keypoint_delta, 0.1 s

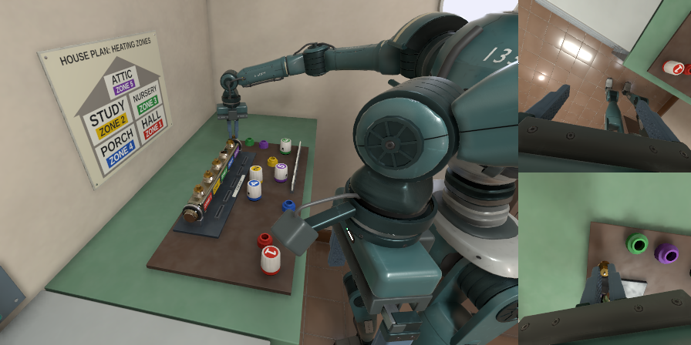R -100 451 969, 0 100 0, 99 0 16, 12. L 106 285 175, 0 100 0, -7 0 100, 110. Base. Camera 520, 0 54 84, 100 0 0

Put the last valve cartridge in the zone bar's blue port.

R498451493515499497489499501 L500500500 B500500500
